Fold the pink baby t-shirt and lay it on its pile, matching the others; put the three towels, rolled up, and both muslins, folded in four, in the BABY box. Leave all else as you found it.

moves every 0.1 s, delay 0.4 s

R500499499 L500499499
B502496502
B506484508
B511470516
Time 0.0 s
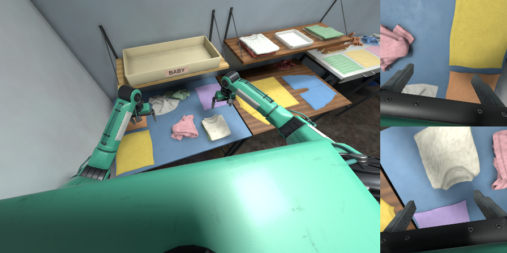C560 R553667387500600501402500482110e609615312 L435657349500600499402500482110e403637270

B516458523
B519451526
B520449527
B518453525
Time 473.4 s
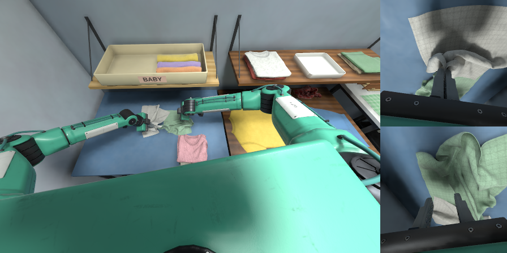C560 R484679380469586539496540409040e584596337 L437689360533590528493473596002e365596281

R476523517490501488500
R478520516491500489500
R483517513492500492500
R487515509492500495500
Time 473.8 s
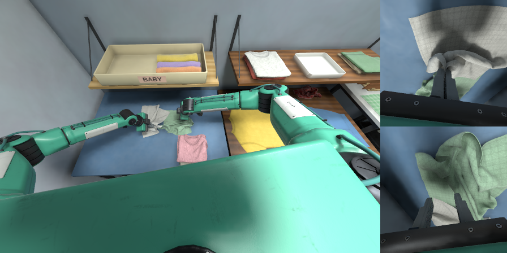C560 R482682381472589536497537407040e579596338 L437689360533590528493473596002e365596281

R492513507492500498500
R494512506493500500500
R495511505494500500500
R495509504495500500500
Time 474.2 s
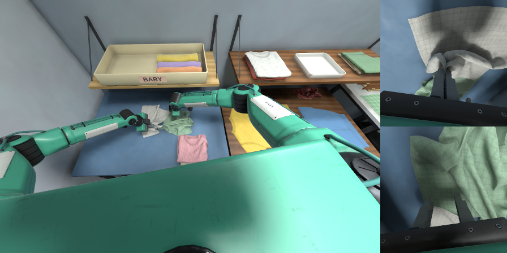C560 R473691388487596523501523403040e556598339 L437689359533590528493473596002e366596281

R497508502495500500500
R499506501496500500500
R500502500498500500500
hold
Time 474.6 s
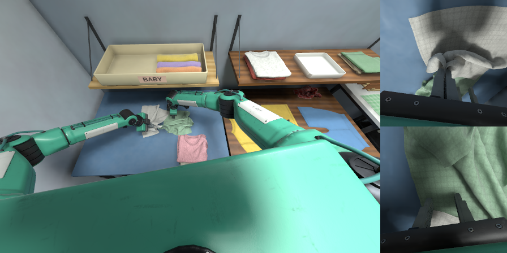C560 R469698392489599511502512401040e542602335 L437689359533590528493473596002e365596281

hold
hold
R502501498501500500460
hold
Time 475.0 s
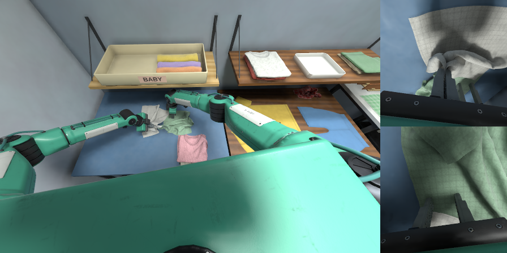C560 R468700393489599505502505400040e533603332 L437689360533590528493473596002e366596281

hold
hold
hold
R502501499
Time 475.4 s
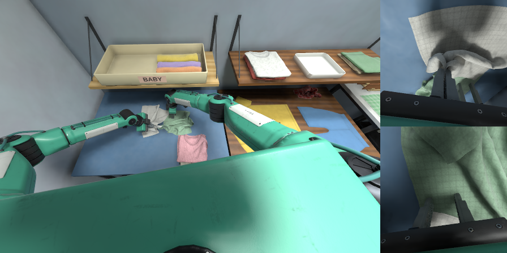C560 R468700393489599505502505400040e533603331 L437689360533590528493473596002e365596281

hold
R502500499500500500500
hold
hold
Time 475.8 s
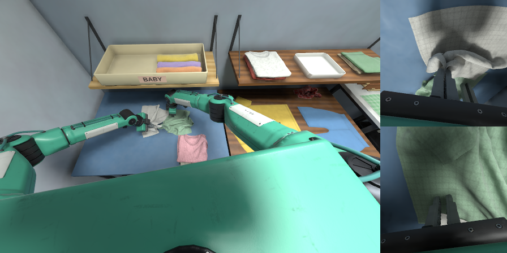C560 R468700393489599505502505400000e533603331 L437689360533590528493473596002e365596281

hold
hold
hold
hold
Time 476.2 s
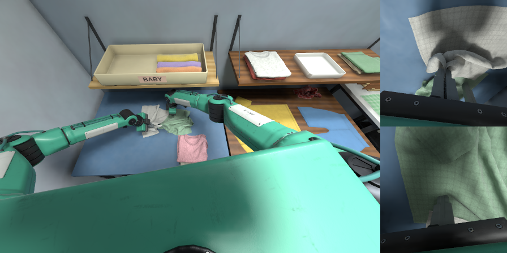C560 R467700393490599504502505400000e532603331 L437689360533590528493473596002e365596281

R510497502508501502500 L502501498498500500500
R519493505514501504500 L502503497496501500500
R524490506516501506500e553491516 L502503497496501500500
R521488505516500506500e543490512 L502502497496501500500
R520489504516500505500 L501504497495501500500
R517490503514501505500 L500504497496501500500
R511494502509501504500
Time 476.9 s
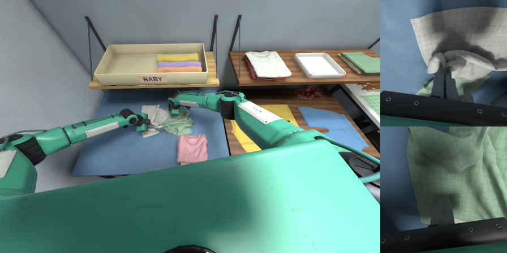C560 R472699395486597518501518402000e545603335 L437690359533591524493477597002e366596282

L501499499499500500500
L501499499
hold
R499499498499500499540
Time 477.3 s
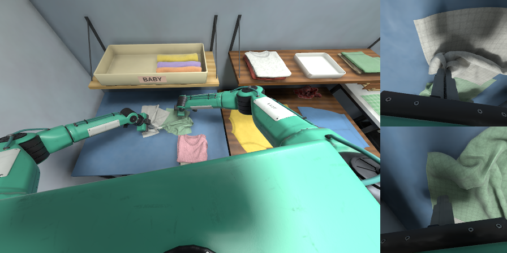C560 R480694397479590539498540408000e562599338 L437692358534592518494482598002e368596283

R493499492493500496540
R485499486487500493540
R482500485485499493525
R483501486486499494500
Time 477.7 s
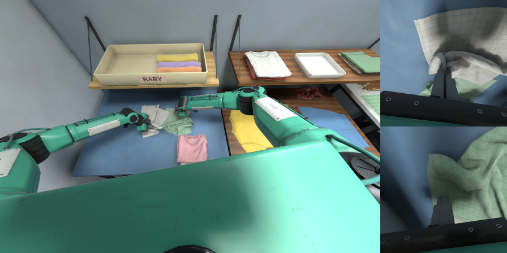C560 R480695397479589540498540409000e564599338 L437692358534592518494483598002e368596284

R487502489488500495500
R490503491489500497500
R493505493490500498500
R495506495491499499500
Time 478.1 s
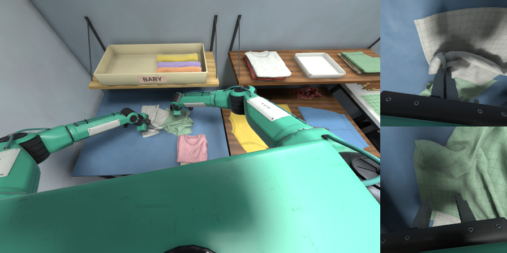C560 R474695392487597523501523403044e555599338 L437692358534592518494483598002e368596284

R496509497493499500500
R498511497494500500500
R499507497
hold
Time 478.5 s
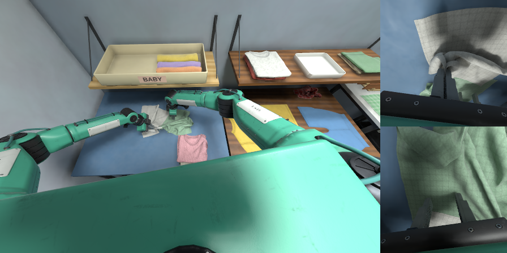C560 R469697389492599506502506400044e542601335 L437692358534592518494483598002e368596284

R502502498
hold
R502502498499500500492
hold
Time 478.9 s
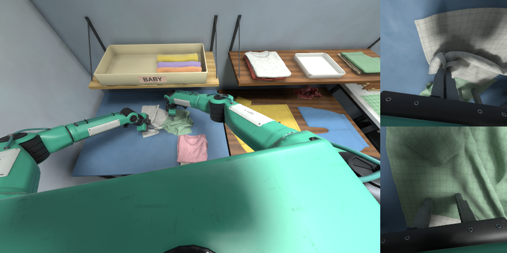C560 R468700389492600499502500400044e533603332 L437692358534592518494483598002e368596284

R502502497499500500492
hold
R503502497500500501492
hold
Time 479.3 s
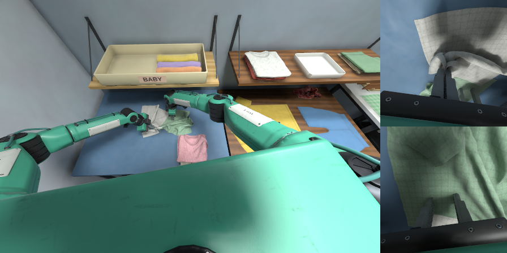C560 R467700389492600499502500400036e533603332 L437692358534592518494483598002e368596284

R503502498499500500492
hold
R502502498500500500495
hold
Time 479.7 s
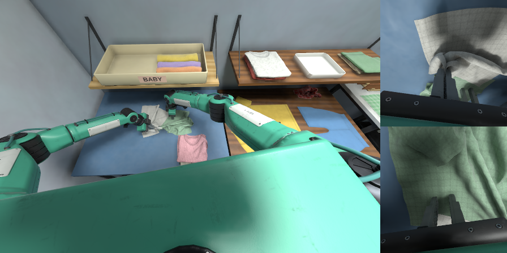C560 R468700389491600500503500400021e533603332 L437692358534592518494483598002e368596284

R502502498500500500497
hold
hold
hold
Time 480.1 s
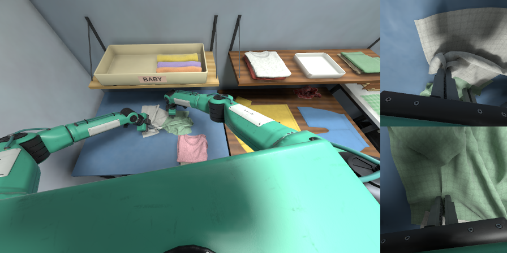C560 R468700389491600499503499400006e533603332 L437692358534592518494483598002e368596284

R502502498500500500497
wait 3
R502501498
hold
hold
R508498501505500502500
R513495504511501504500e539495514
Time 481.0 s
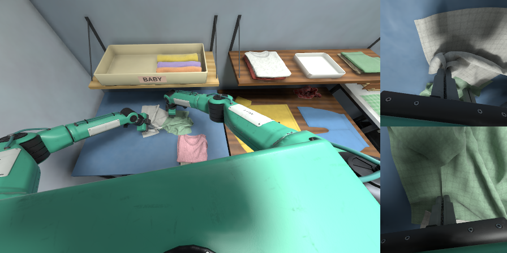C560 R467700389492600499503499400002e532603332 L437692358534592518494483598002e368596284

R515492505513501505500e541491514
R514491504513500505500
R514492505512500505500
R513491506513501505500
R513492505513501504500
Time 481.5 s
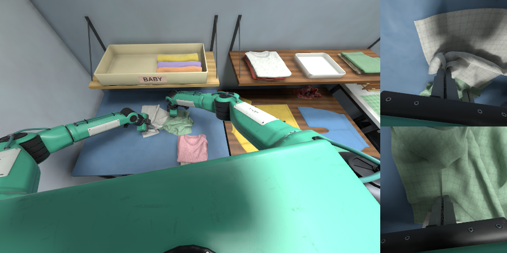C560 R470700390489599507502507400002e542602335 L438692358534592518494483598002e368596284

R513493504512500504500
R509495503507500503500
hold
hold
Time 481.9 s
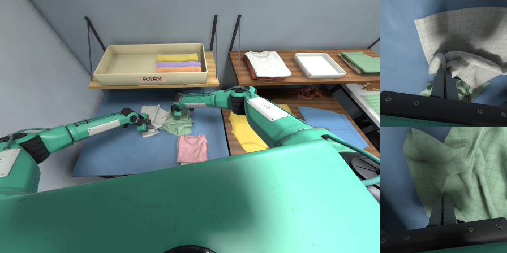C560 R475696392482595526500527404002e557599338 L437692358534592518494483598002e368596284

hold
hold
hold
L497499496
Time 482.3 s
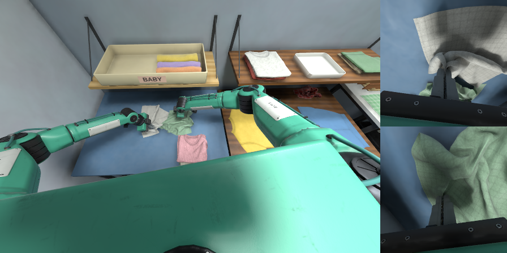C560 R478694393478591536498537407002e563598339 L437692358534592518494483598002e368596284

L493498493
L492498492
L492498491
L492498491
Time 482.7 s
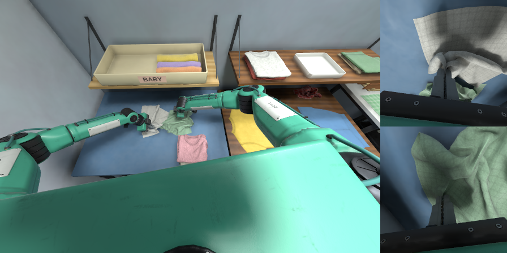C560 R478694393478591536498537407002e564598339 L438692358534592518494483598002e368596284

L491498491
L490499490
L490499490
L492499492
